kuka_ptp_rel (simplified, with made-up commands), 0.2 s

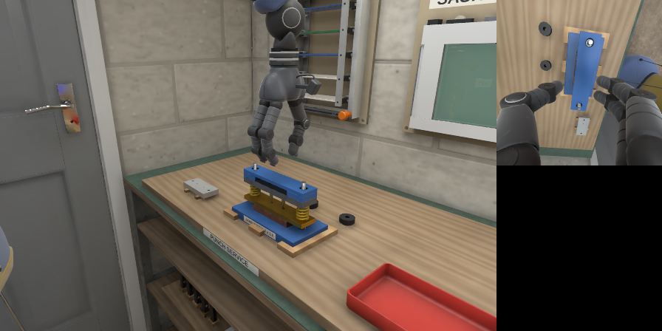R joints 128 10 -115 96 -69 36 -30, 733 77 957, -2 -1 -100, -91 -41 2, 57, tips 0 -41 176, 15 40 178, -15 39 178. Torso joints 467. Camera 450 -556 1170, 29 90 -34, 95 -32 -2

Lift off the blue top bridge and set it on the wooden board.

PTP_REL {A1 -1.37, A2 0.86, A3 0.42, A4 1.99, A5 0.62, A6 -1.98, A7 3.79}
GRIP(57.7)
